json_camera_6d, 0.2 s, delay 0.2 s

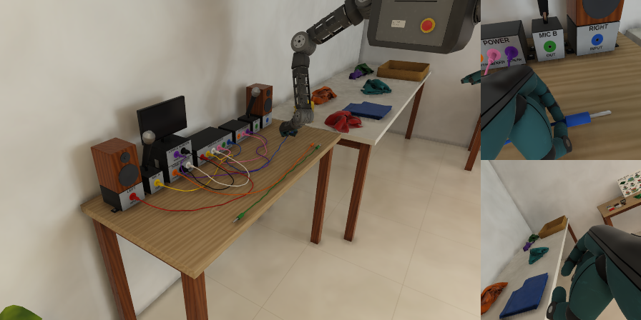R 1012 -366 1462, -51 6 86, 76 -43 48, 9, tips 18 30 106, 18 64 108, 7 43 75, -10 40 66. L 267 -132 1756, 23 59 78, 88 22 -42, 0, tips 17 -36 106, 19 -53 108, 6 -44 67, -10 -41 60. Base. Camera 726, -1 -89 -46
{"right": {"position": [1.012, -0.366, 1.462], "rotation": [-0.397, -0.901, -0.175, 0.764, -0.430, 0.481], "gripper": 0.009, "thumb": [0.018, 0.030, 0.106], "index": [0.018, 0.064, 0.108], "middle": [0.007, 0.043, 0.075], "ring": [-0.010, 0.040, 0.066]}, "left": {"position": [0.267, -0.132, 1.756], "rotation": [0.419, -0.780, 0.465, 0.879, 0.220, -0.423], "gripper": 0.000, "thumb": [0.017, -0.036, 0.106], "index": [0.019, -0.053, 0.108], "middle": [0.006, -0.044, 0.067], "ring": [-0.010, -0.041, 0.060]}, "base": [0.000, 0.000, 0.000]}

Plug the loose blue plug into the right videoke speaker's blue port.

{"right": {"position": [1.012, -0.366, 1.462], "rotation": [-0.397, -0.901, -0.175, 0.764, -0.430, 0.482], "gripper": 0.009, "thumb": [0.018, 0.030, 0.106], "index": [0.017, 0.064, 0.108], "middle": [0.007, 0.043, 0.075], "ring": [-0.010, 0.040, 0.066]}, "left": {"position": [0.299, -0.175, 1.824], "rotation": [0.252, -0.812, 0.527, 0.957, 0.128, -0.260], "gripper": 0.000, "thumb": [0.018, -0.038, 0.105], "index": [0.019, -0.051, 0.106], "middle": [0.006, -0.044, 0.067], "ring": [-0.010, -0.041, 0.059]}, "base": [0.000, 0.000, 0.000]}
